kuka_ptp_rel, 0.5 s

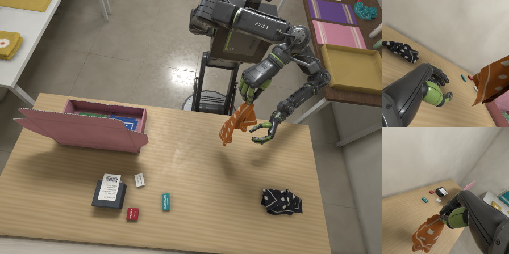R joints 136 -1 -105 64 91 -109 115, 528 -30 496, 27 0 -96, 47 -87 13, 0, tips 16 39 125, 22 50 126, 4 47 126, -13 47 121, -27 49 109. L joints 28 56 -50 116 15 -16 122, 499 109 165, 24 -93 -28, -97 -25 0, 24, tips 15 -28 124, 21 -66 125, 4 -66 126, -13 -67 122, -28 -68 109. Torso joints 428. Base. Camera 932 -258 1082, -43 6 -90, -8 99 10

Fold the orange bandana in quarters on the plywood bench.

L: PTP_REL {A1 -2.50, A2 -5.52, A3 0.36, A4 -1.25, A5 -2.45, A6 0.84, A7 -1.26}
L: GRIP(23.8)
